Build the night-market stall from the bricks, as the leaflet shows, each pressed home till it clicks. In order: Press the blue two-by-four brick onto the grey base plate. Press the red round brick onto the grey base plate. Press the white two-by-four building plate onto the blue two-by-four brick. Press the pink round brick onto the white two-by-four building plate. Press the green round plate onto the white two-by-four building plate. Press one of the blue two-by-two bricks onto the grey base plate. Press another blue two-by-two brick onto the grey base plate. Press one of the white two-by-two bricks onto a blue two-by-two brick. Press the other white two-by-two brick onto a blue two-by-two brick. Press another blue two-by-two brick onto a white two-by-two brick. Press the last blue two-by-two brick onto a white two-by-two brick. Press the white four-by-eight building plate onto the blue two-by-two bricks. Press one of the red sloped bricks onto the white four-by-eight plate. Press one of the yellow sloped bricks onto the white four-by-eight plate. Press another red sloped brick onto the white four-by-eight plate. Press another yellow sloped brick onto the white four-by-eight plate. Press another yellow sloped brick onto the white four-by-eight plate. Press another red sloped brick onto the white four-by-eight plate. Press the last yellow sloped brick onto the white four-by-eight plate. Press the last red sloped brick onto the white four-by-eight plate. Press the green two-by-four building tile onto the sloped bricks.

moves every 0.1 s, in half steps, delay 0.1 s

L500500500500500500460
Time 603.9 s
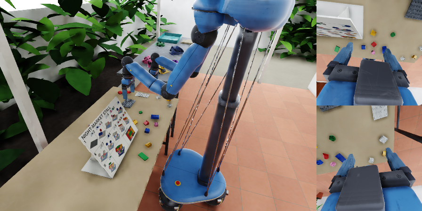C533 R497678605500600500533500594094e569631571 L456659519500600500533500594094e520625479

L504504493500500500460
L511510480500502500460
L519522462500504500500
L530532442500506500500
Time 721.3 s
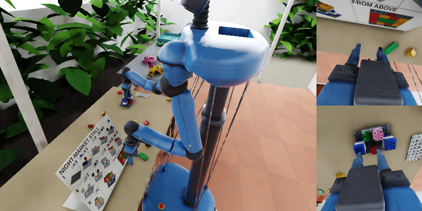C533 R442703591500600500530500595043e506655544 L473705420500600500528500596050e549664405

R560508586
R560510586
R559510584502498499500
R559510582
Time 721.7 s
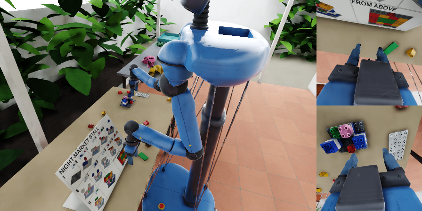C533 R456705611500600499529501596081e510653552 L473705420500600500528500596050e549664405

R556514580
R553520575500498500500
R542528559
R529532538
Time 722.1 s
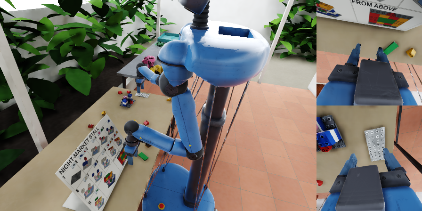C533 R466709626500600499528501596081e513649562 L473705420500600500528500596050e549664405

R515528519502500499500
R504518507
hold
R500502500
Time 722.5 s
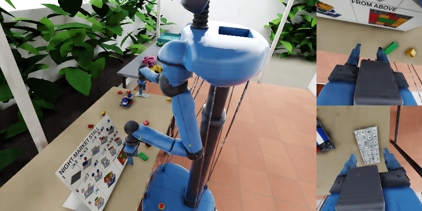C533 R470715632500600499528501596081e514647566 L473705420500600500528500596050e549664405

hold
hold
R500516500
R498534501
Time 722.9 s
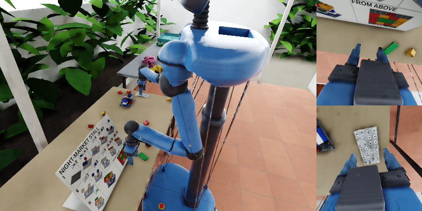C533 R470715632500600500528500596081e514647566 L473705420500600500528500596050e549664405

R498534501
R500524500
R500516500
R500510500
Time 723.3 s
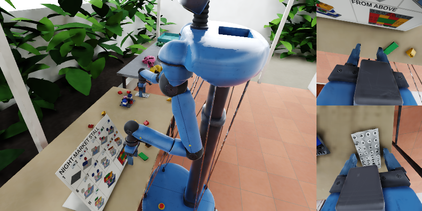C533 R470722632500600499528500596081e513645567 L473705420500600500528500596050e549664405

hold
hold
R499500498500500500460
R499500498500500500460
R500500500500500500460
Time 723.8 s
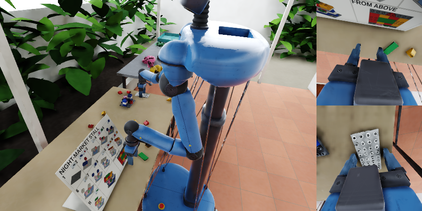C533 R470723632500600500528500596081e513645567 L473705420500600500528500596050e549664405

hold
R502500499500500500460
R502500499500500500460
R500500500500500500490
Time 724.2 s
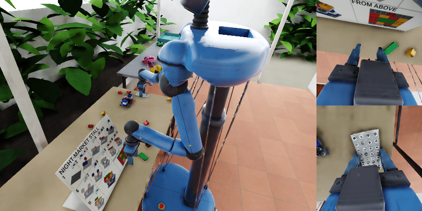C533 R470723632500600500528500596063e513645567 L473705420500600500528500596050e549664405

R500500500500500500490
R500500500500500500490
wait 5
R499484496500492500500
R498466492500482500500
R492452477500466500500
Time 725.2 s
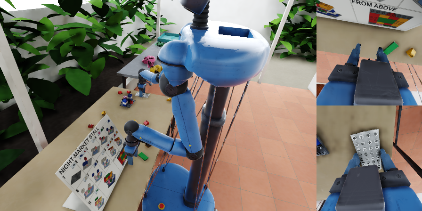C533 R470722632500600500525500597063e513646567 L473705420500600500528500596050e549664405

R488444462500448500500
R485440450500440500500
R481442445500436500500
R479446442499434498500
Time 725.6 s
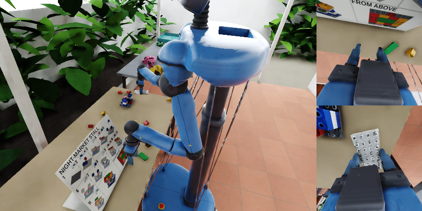C533 R468710624500600500490500600063e515652559 L473705420500600500528500596050e549664405

R478448440499436498500
R475456434498436501500
R470466431498436501500
R465480430499436498500
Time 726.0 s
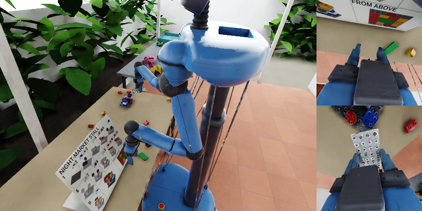C533 R464700612500600501449499586063e515656552 L473705420500600500528500596050e549664405

R462494435500440500500
R464510443498448501500
R469518454498454501500
R477522467500464500500
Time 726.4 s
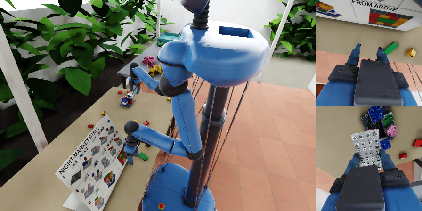C533 R456697598500600500415500553063e513658545 L473705420500600500528500596050e549664405

R484524477500474500500
R493520487500486500500
R499514496
R500508500
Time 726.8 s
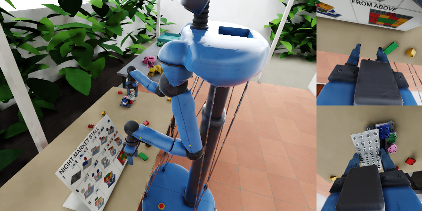C533 R452702591500600500405500530063e513659542 L473705420500600500528500596050e549664405

hold
hold
hold
hold
R483498505
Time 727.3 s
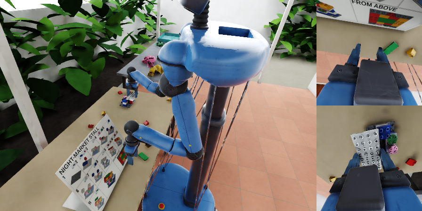C533 R452703591500600500405500530063e513659542 L473705420500600500528500596050e549664405

R466500511
R458500513
R460500513
R468502511
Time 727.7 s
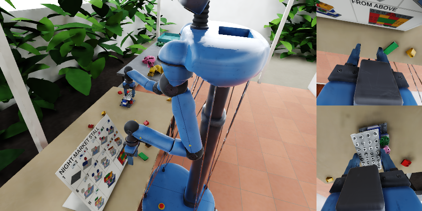C533 R444704593500600500405500530063e508656545 L473705420500600500528500596050e549664405

R479504507
R490504503
R496504501
R500506500
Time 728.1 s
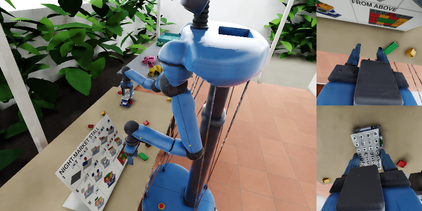C533 R440705594500600500405500530063e504652547 L473705420500600500528500596050e549664405

R500506500
R500506500
R500510500
R500520500
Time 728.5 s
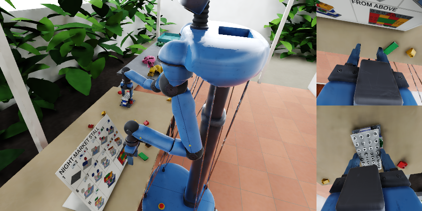C533 R440706594500600500405500530063e504652547 L473705420500600500528500596050e549664405

R500528500
R502530499
hold
hold
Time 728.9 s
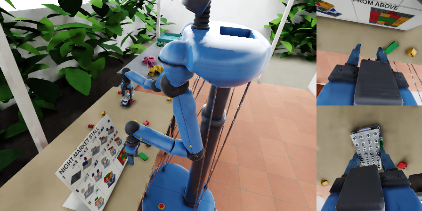C533 R440707594499600500405499530063e504652547 L474705420500600500528500596050e550664405

R502512499
R502502499498500501511
R502500499
hold
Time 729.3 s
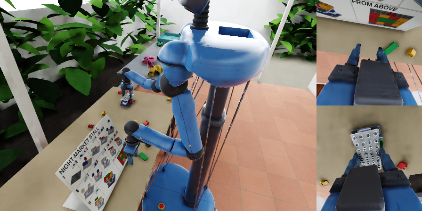C533 R440707594500600500405500530063e504653547 L473705420500600500528500596050e549664405

hold
R500498500
hold
R500496500
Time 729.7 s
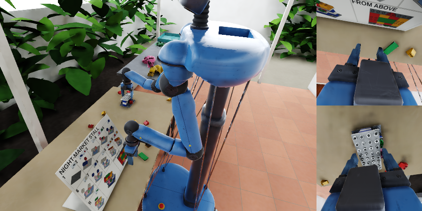C533 R440707594500600500405500530074e504653547 L473705420500600500528500596050e549664405

R501484498
R506470490500502500500
R523470463500510500500
R541480436500516500474
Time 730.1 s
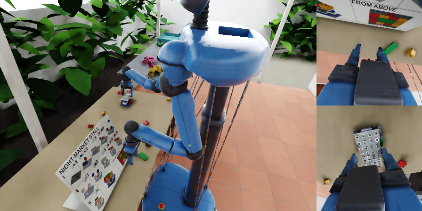C533 R441703593499600500405499532074e505653546 L473705420500600500528500596050e549664405

R552494420500518500500
R556504413499520498500
R555508411499522498500
R556510413499522498500
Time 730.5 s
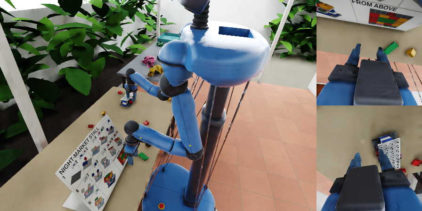C533 R453702575499600500411499546048e516662535 L473705420500600500528500596050e549664405

R556512413498520499500
R555512411498520501500
R557510411500522500500
R557510411499522498500
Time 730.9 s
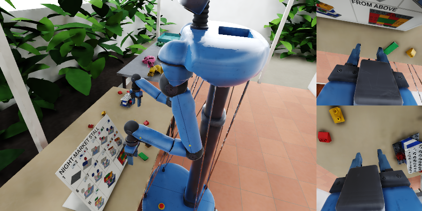C533 R463704558499600500418499558048e532668523 L473705420500600500528500596050e549664405

R556510413498520499500
R554512414498520501500
R553514416498520501500
R552516422498518499500
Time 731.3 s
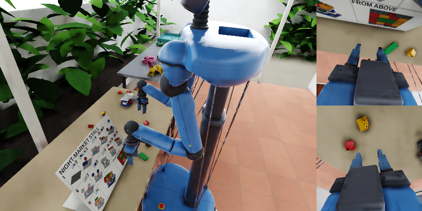C533 R478706537499600500430499571048e549670514 L473705420500600500528500596050e549664405

R542522437498516499500
R529526453500512500500
R516524473500506500500
R506520490498502501500
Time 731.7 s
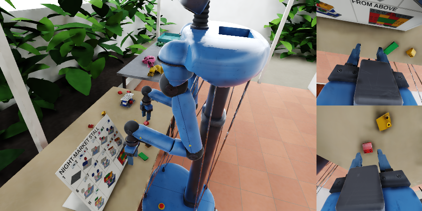C533 R486711524500600501438499578048e563669513 L473705420500600500528500596050e549664405

hold
hold
hold
R498518501
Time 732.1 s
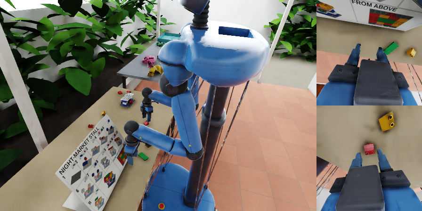C533 R486713524500600500439500579048e564668513 L473705420500600500528500596050e549664405

R498536501
R500536500
R502526499
R502518499
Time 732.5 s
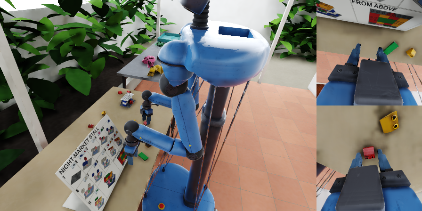C533 R486719524500600500438500579048e565668512 L473705420500600500528500596050e549664405

R500510500
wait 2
R500500500500500500460
R500500500500500500460
R500500500500500500460
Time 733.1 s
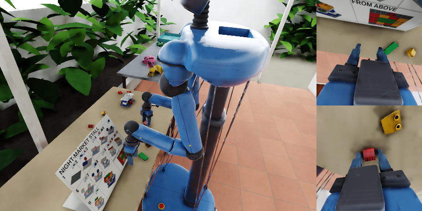C533 R486722524500600500438500579048e565668512 L473705420500600500528500596050e549664405

hold
R500500500500500500460
R500500500500500500469
hold
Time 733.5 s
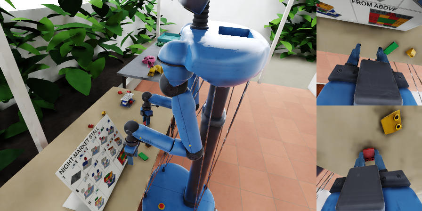C533 R486722524500600500438500579031e565668512 L473705420500600500528500596050e549664405

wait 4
R499486502500508500500
R498474507500518500500
R490472519500538500500
R484474533499556498500
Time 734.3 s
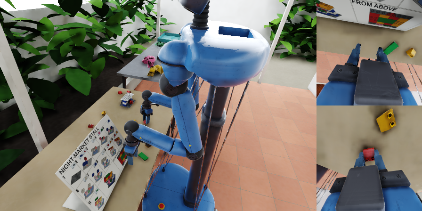C533 R486719524499600500444500583031e565668512 L473705420500600500528500596050e549664405

R480478542499566498500
R477482545500568500500
R477484547502568499500
R478484549502570499500
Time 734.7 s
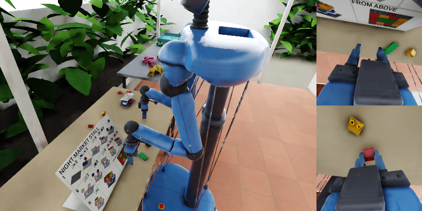C533 R481713534500600499495501600031e557669512 L473705420500600500528500596050e549664405

R478486549500570500500
R478488549500570500500
R477488547500568500500
R477486547500568500500
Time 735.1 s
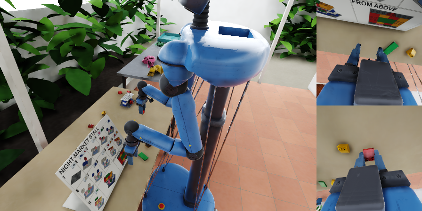C533 R476711545500600499547501588031e548670514 L473705420500600500528500596050e549664405

R478486549502570499500
R478488549502570499500
R477488547500568500500
R477486547500568500500
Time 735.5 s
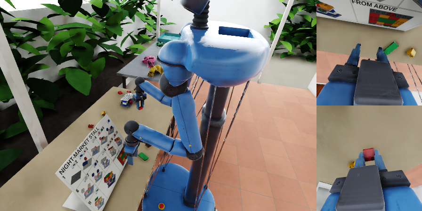C533 R471708555500600500582500557031e540670519 L473705420500600500528500596050e549664405

R478486549500570500500
R478488549500570500500
R477488547500570500500
R477486547502570499500
